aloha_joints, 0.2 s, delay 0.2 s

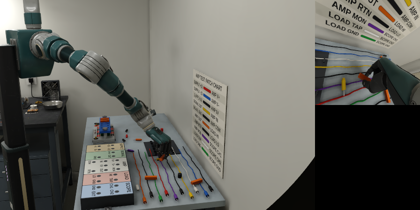R joints 18 82 -63 92 26 -49 112, 379 -562 49, 1 0 -100, 44 -90 0, 1, tips 15 35 124, 16 59 125, 7 44 66, -10 41 58, -21 41 53. Torso joints 889. Base. Camera -447 -1554 627, 61 75 -26, 78 -63 -1
[0.316, 1.427, -1.093, 1.598, 0.462, -0.860, 1.957, 0.02, 0.015, 0.035, 0.124, 0.016, 0.059, 0.125, 0.007, 0.044, 0.066, -0.010, 0.041, 0.058, -0.021, 0.041, 0.053, 0.889, 0.000, 0.000, 0.000]

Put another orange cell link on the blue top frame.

[0.274, 1.475, -1.107, 1.806, 0.288, -0.812, 1.924, 0.00, 0.016, 0.046, 0.121, 0.018, 0.049, 0.121, 0.007, 0.044, 0.063, -0.011, 0.042, 0.056, -0.021, 0.041, 0.052, 0.889, 0.000, 0.000, 0.000]
